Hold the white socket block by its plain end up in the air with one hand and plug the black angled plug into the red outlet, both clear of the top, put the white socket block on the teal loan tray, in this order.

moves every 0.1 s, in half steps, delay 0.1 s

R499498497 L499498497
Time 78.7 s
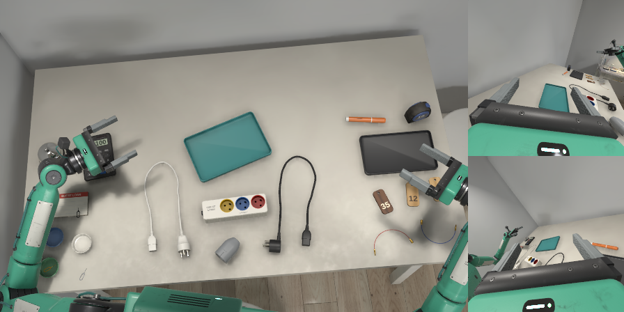C567 R591825385421507561558539572110e602879286 L407842413585507552552503415110e330880306

R499492497 L499494497
R499480497e499482502 L499482497e501484503
R499466497e499466502 L501466498e503468503
R499452497e501454503 L499452497e500456504
R499446497e503452503 L499446497e498452506
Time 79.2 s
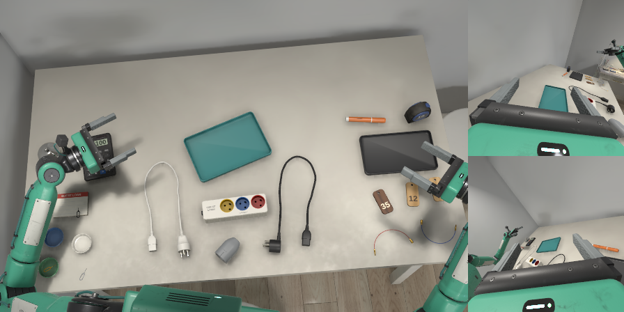C567 R591820385421506561558539572110e602875286 L407837413585507552552503415110e330876306

R501448498e502452505 L499448497e498452506
R499452497e501454503 L501452498e500454504
R499454497e499456502 L499456497e501458503
R499456497e499458502 L499456497e501458503
R499458497e499458502 L499458497e501460503
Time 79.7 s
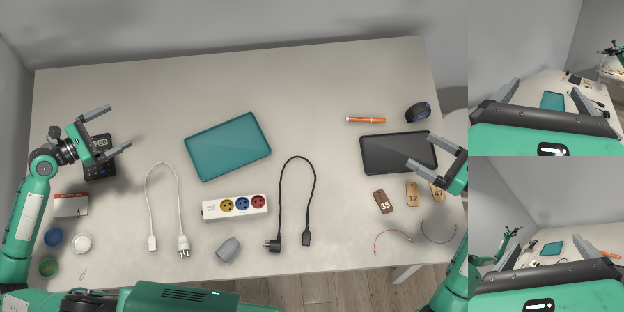C567 R591807385421507561558539572110e603863286 L407825413585507552552503415110e330864307

R499462497e497460501 L499460497e502460501
R499468497e494464498 L499468497e505464498
R499482497e496476499 L499482497e505478498
hold
hold
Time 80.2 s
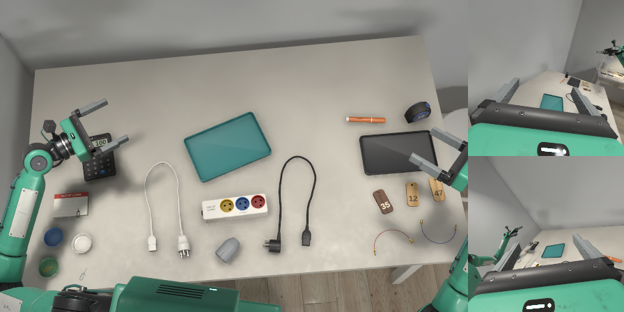C567 R591800384421507561558539572110e602854285 L407817413585507552552503415110e330854306

L500498500
hold
R499496497500500500460 L500498496500500500460
R489504496496500499500 L514506486499502504500
R476516495492498499500 L533518476498506510500
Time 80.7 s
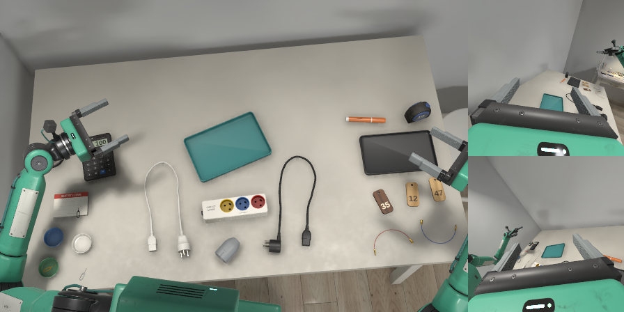C567 R591800385421507561558539572100e602854285 L407818413585507552552503415098e330855306

R459530495485498499500 L553532460496510518500
R446540495479498499500 L569544447493512523500
R440544495477498500500 L578550440493514525500
R441544493477498500500 L581550438493516525500
R441544493477496498500e493510489 L577548441493514525500
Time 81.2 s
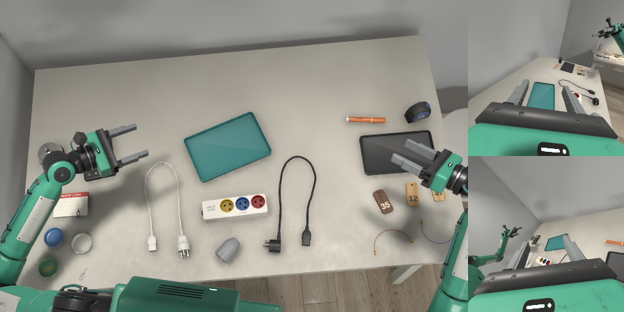C567 R579809384420517557557550565070e602856281 L424828401587525543542507410070e327850306

R440544495477496498500 L577550441493514525500
R440542495478498500500 L577550441491514524500
R441542493478498500500 L576550439491516524500
R440544490477496498500 L576548439493516525500
R441542493477496498500 L576548439493514525500
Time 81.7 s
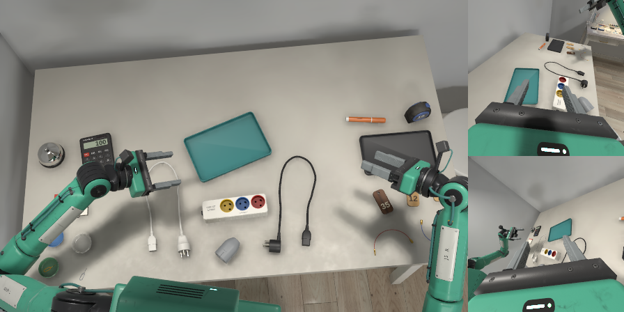C567 R563821383418528550556562555070e600858278 L444842386583547529528509404070e329849315

R441542493477498498500 L576548441493514525500
R441542493477498498500 L576548441493514525500
R441544493477498498500e492508510 L576548441493514525500
R439542492478496500500 L576548439493514525500
R439542492478496500500 L574548440493516525500e596544540
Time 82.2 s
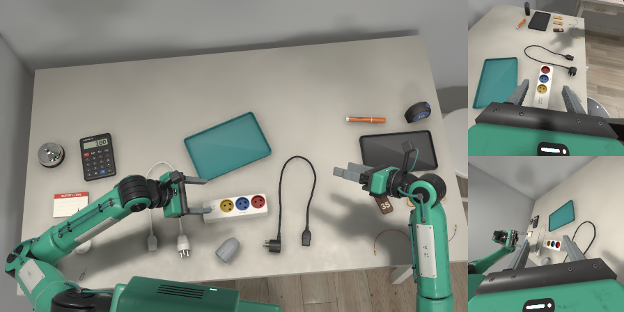C567 R547833382418539541555572542070e600858278 L465855370573566516514508401070e345858328

R441542493477498498500 L573548442493516525500e618564516
R440542490477498498500 L574550440493514525500e638578492
R440542490477498498500 L573552442493512523500e635570482
R441542491477498500500 L571556448492512521500e606542491
R441540493477496500500 L568564455493512519500e580522498
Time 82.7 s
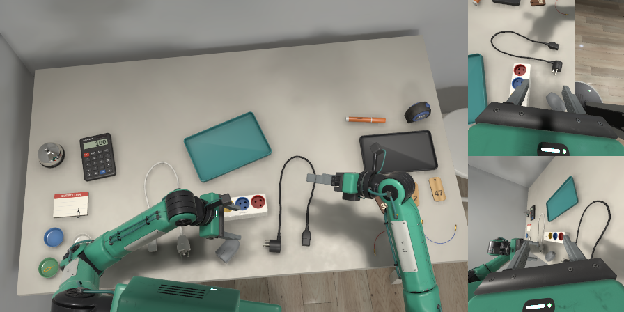C567 R532845381417547530555579528070e597860282 L484869355558581503500503400070e375874330

R443540493479496499500 L559568467497508514500e568526478
R447534493482498497500 L547566477499504508500e558530460
R460526493485500499500 L533556485499502504500e543528454
R470516495489498500500 L520540493e534522455
R484510496 L508522496500500500500e520514469
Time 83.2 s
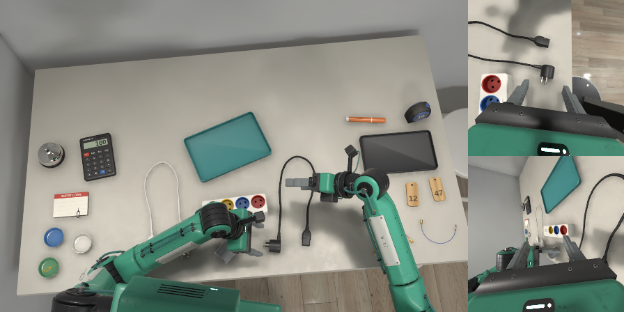C567 R519854380417552520555582515070e592863287 L498886349550586497494500400070e392881323

R493502497 L503508499e509506488
Le503500499
hold
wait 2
L497498497
R496496499 L495496496
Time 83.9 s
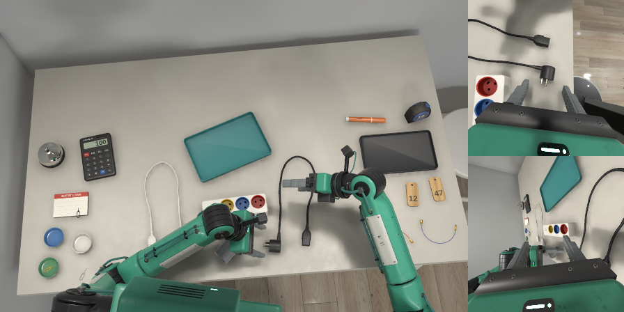C567 R518855379417552519555582515070e592864288 L499888349550586497494500400070e395883318

hold
R497496497
L498498499
hold
L503502499500500500492
L510514497
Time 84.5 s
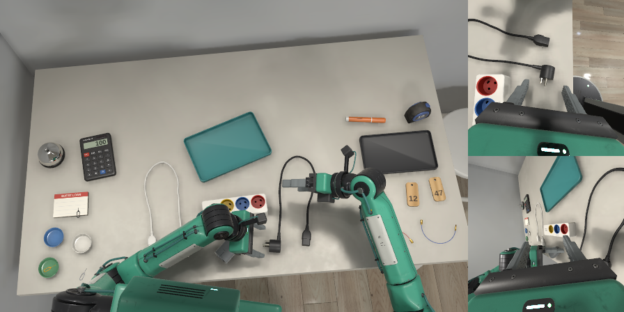C567 R518855379417552519555582515070e592864288 L498888349550586497495500400070e395883318

L518526496
L523534496
L522532498
L518528498e516506487
L511522498e518508481
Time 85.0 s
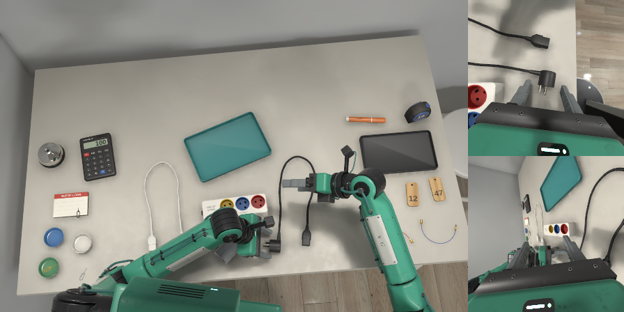C567 R518855379417552519555582515070e592864288 L504895349550587497494500400062e397884316

L508514496e517508477
L505508498e515506482
L503506499e510502491
Le503502497
L498500499
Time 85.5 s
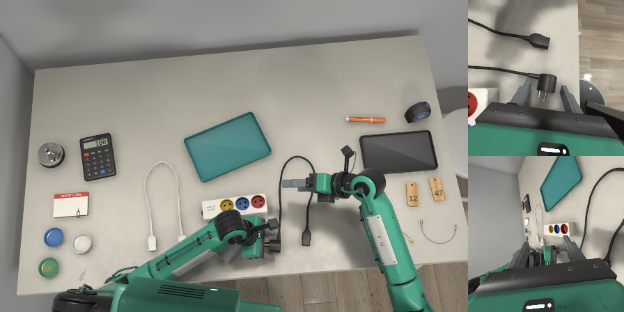C567 R518855379417552519555582515070e592864288 L506899348550587497494500400062e401886311

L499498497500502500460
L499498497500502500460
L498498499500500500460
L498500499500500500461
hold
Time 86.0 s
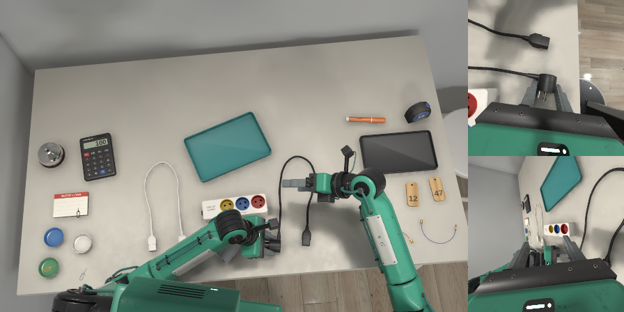C567 R518855379417552519555582515070e592864288 L506899348550587497494500400035e401886312

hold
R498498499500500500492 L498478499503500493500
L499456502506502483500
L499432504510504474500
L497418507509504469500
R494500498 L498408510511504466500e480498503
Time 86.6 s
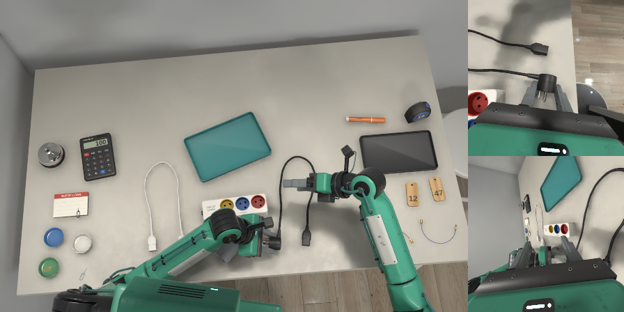C567 R518855379417552519555583515062e592864288 L506891349559581499492504400037e399886311

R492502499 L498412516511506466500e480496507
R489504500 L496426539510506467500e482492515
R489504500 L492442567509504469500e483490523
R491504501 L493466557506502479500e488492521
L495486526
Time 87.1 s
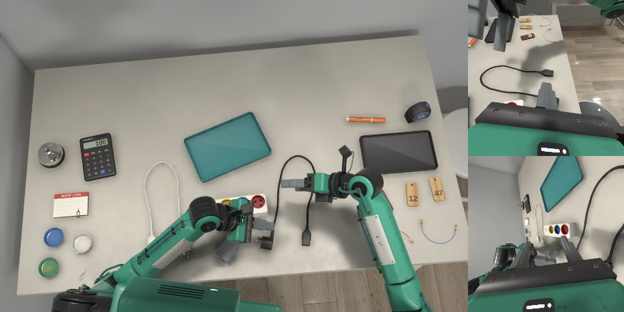C567 R516856380417552519555583515062e590865288 L505870360581559503491516402000e393885314

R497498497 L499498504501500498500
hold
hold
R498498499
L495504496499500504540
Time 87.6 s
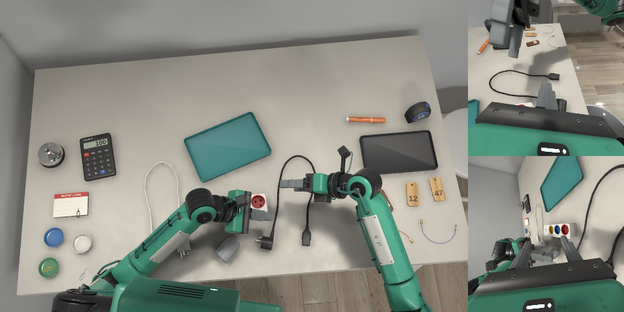C567 R516856380417552519555583515062e590865288 L505869361582557502491517402000e393884315

L491516490498502510540
L485530484495502519540
L478540479494504528540
L475546476493504531529
L474550473492504533500
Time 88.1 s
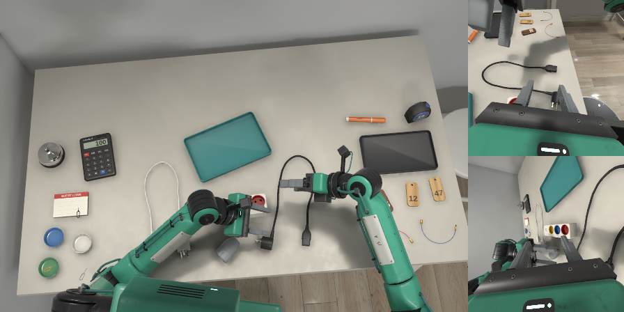C567 R516856380417552519555583515062e590865288 L503875359574567499488512402062e393884316

L474548473493504531500
L477542476491504529500
L479534482493504523500
L486524486496502518500
L491514490498502512500
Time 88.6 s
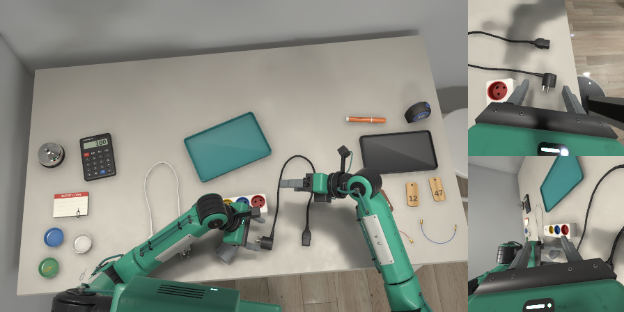C567 R516856380417552519555583515062e590865288 L497887353554584492482502402070e393883319

L496504494
hold
hold
L501510496500500500492
L505522493
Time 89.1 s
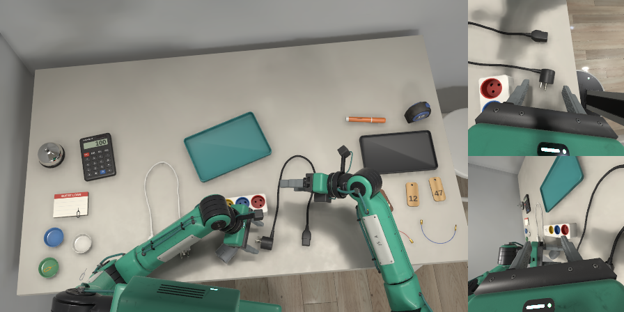C567 R516856380417552519555583515062e590865288 L496890352549587491481500402063e394883320

L508530490
L510530491e496502492
L511526493
L508520496
L505514498
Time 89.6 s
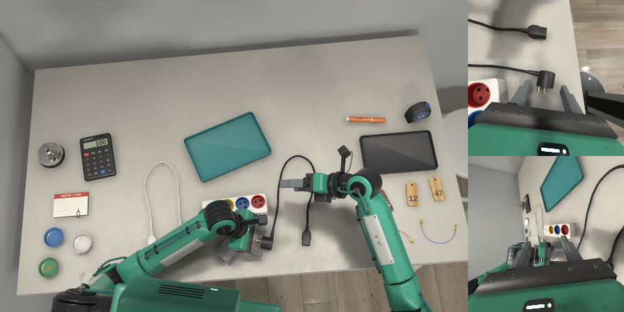C567 R516856380417552519555583515062e590864288 L499897350549587491481500402062e393883318

L503510497
L503506497
hold
hold
L498500499501500498460
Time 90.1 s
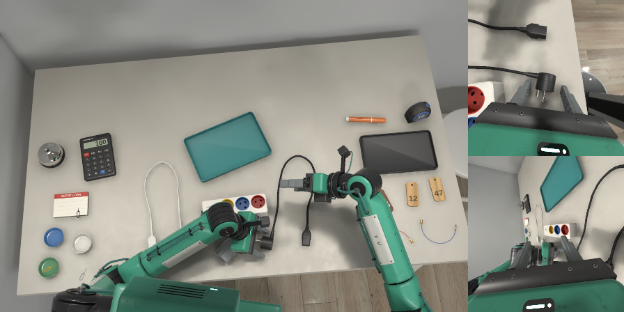C567 R516856380417552519555583515062e590864288 L500899350549587491481500402062e394884317

L498500499501500498460
L498498499500500500460
L499498497500500500464
hold
hold
hold
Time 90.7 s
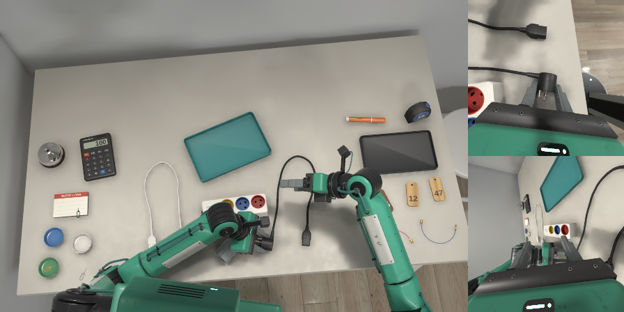C567 R516856380417552519555583515062e590864288 L500899350549587491481500402035e394884316

L497478501501500492500
L499456504504500484500
L500434506507498475500
L502420507507498469500
R496500499 L503412510508498467500e483500494
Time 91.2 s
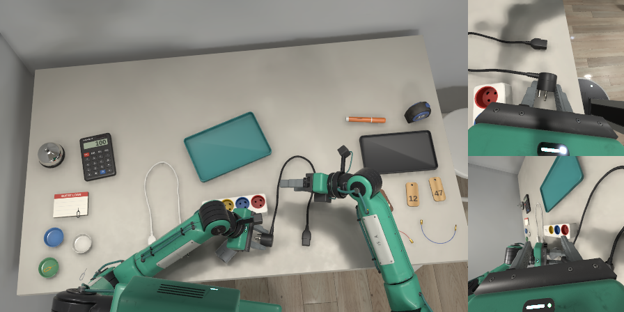C567 R516856380417552519555583515062e590864288 L500889351560580494483505402035e392884315

R494500498 L503412516508498467500e485500499
R494502500 L503424537508498467500e490498505
R494504500 L504438559508498467500
R493504502 L506458581507498471500
R491504501 L506476592507498477500
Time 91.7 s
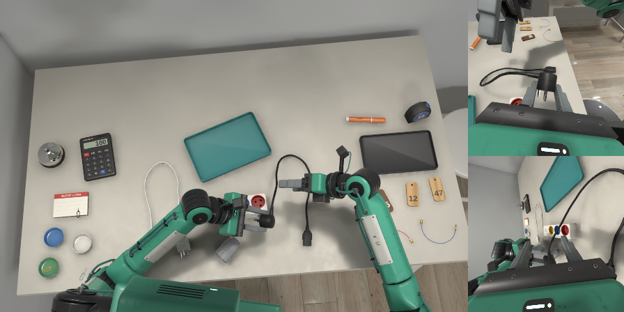C567 R515857380417552519555583515062e590865289 L502869363582557499488517402035e390883317

R494502500 L504486591505498481500
R494502500 L503488582504498484500
L503490561505498487500
R494500498 L500492540504498491500
L499496519
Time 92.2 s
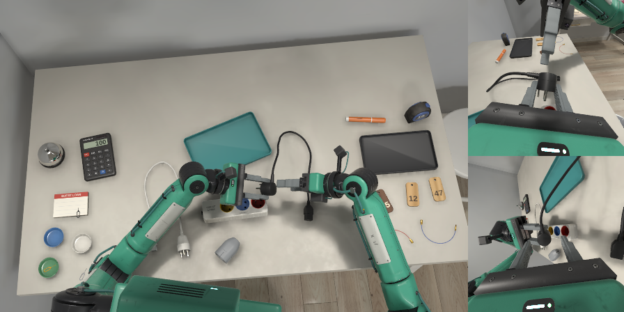C567 R514858381417552519555583515062e589865289 L503867382589546502491521403035e392881323

hold
hold
hold
hold
hold
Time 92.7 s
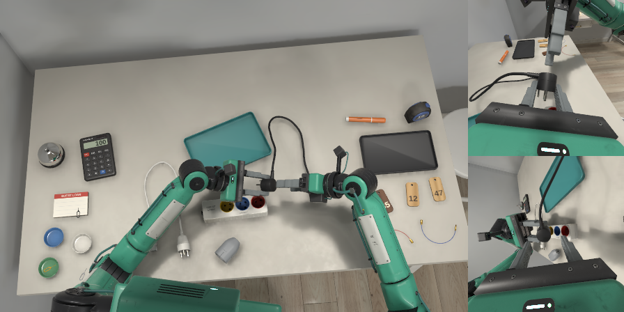C567 R513858381417552519555583515062e589866289 L503867383589545502491522403035e393881323

hold
R485502501498500499496
R471506504
R461510507
R463514508
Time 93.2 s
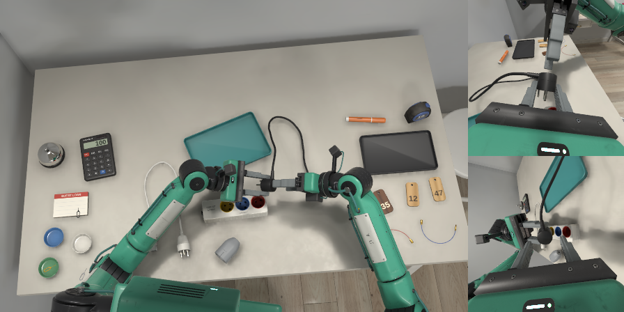C567 R510859381417552518555583514058e588866290 L503867383589545502491522403035e393881323

R469514503
R476510502500500500500
R481508499
R487506501
R491504501
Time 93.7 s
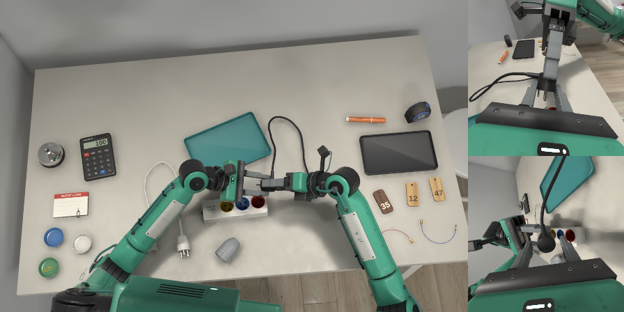C567 R503863383417552518555583514058e584868293 L503867383589545502491522403035e393881323

R494500500
hold
R497498497
R499498497500500500460
R499500497500500500460
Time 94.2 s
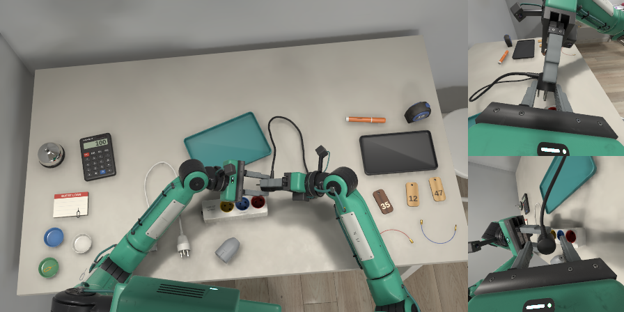C567 R502863383417552518555583514058e583869293 L503867383589545502491522403035e393881323

R498498499500500500460
R496498499500500500464
hold
hold
L499498497500500500520
hold
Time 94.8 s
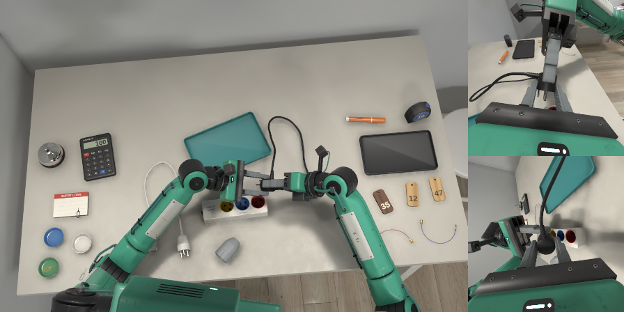C567 R502863383417552518555583514035e583869293 L503867383589545502491522403035e393881323

hold
hold
L490494498501500498504
L475486497
L448480496499498502500
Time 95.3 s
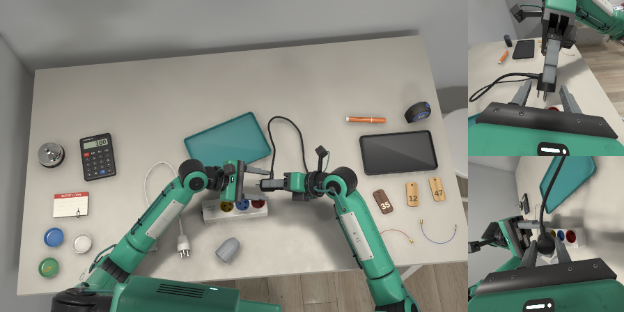C567 R502863383417552518555583513035e583869293 L502866383589545502492522403059e391881323

L420476491497496507500
R499494497499504497500 L401486486493494512500
R498486495496508492500 L396508480490490520500
R496478492495514485500 L398526477486486527526
R495470490494520481500 L400536475485484529500
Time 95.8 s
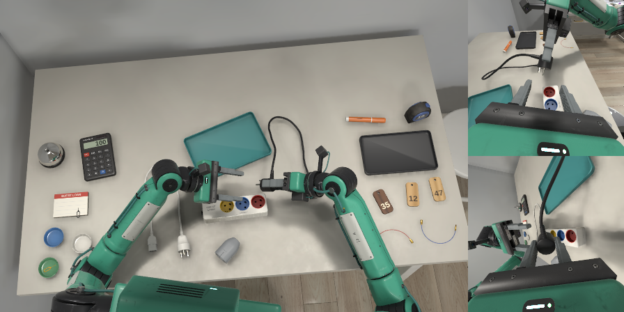C567 R502862383418554520557582511035e583868293 L482864381585553505495517402059e377879321

R495464490493524478500 L403540474482482530500
R496464488492526476500e500486534 L405542475482482530500
R496464488492526476500 L417548477485486529500
R496464488491524478500 L441560482489488524500
R496464488491524478500 L468562488492492516500
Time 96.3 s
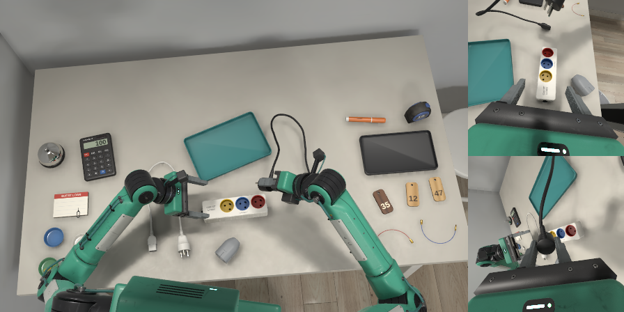C567 R501854380436570531572569492035e585864300 L458875375567573507507503400085e360875313

R498464489491524478500 L494550493495496509500
R499464487491524478500 L506532496
R499466487493522480500e488468562 L507512498
R498472489494518483500e497462554
R499480491496514488500e504464542
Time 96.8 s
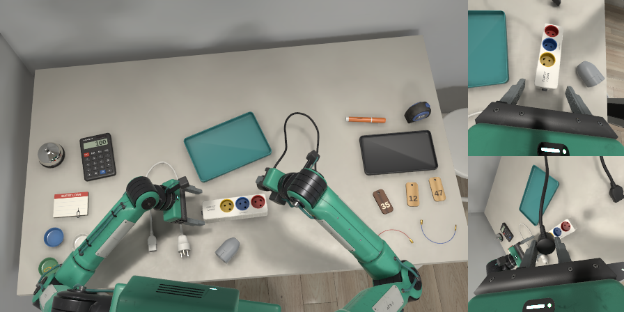C567 R501845377459583536579553470035e582858315 L455886374561579507511500401085e359876309

R500486494496508492500e505474526
hold
hold
L499500497
hold
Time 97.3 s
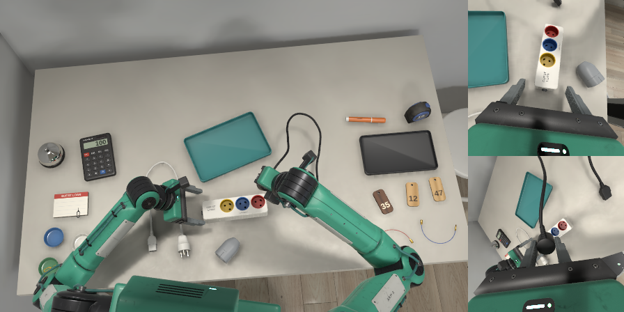C567 R501843376466587536580547463035e583853321 L455886374561579507511500401085e359875310

hold
L513512500500500500492
L525528501
L532538501
L532538499
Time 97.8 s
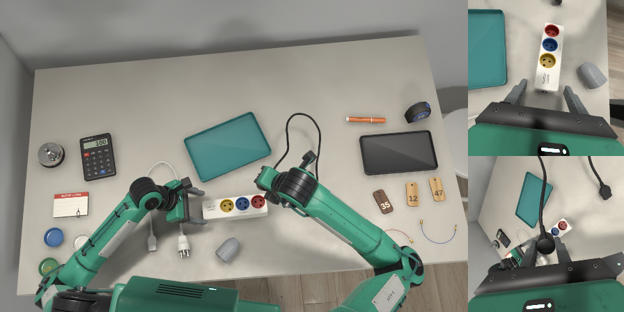C567 R500843376466587536580547463035e583853321 L457889374561579506511499401077e361876309

L526532499
L522524500
L515516501
L509510499
L507506498
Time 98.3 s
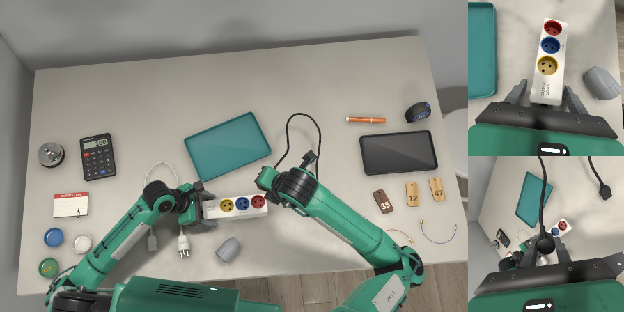C567 R501843376466587536580547463035e583853321 L464897375561579506511500401077e366879308

L505504498
hold
hold
L499498497500498500460
L499498497500498500460
